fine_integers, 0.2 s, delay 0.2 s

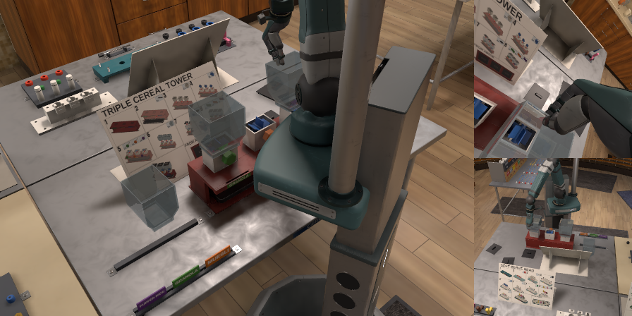R 329 -299 1108, -41 15 -90, 76 -48 -43, 0, tips 15 36 124, 19 49 124, 5 52 124. Base. Camera -217 823 1811, 40 -63 -66, -86 -51 -4
32856,-29882,110754,-24057,-13624,4164,0,1461,3557,12382,1923,4854,12445,452,5169,12421,0,0,0

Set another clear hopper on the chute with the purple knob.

32463,-30073,110423,-24085,-13466,4142,0,1857,5319,11764,1961,3369,11704,458,4983,12334,13,-1,-4
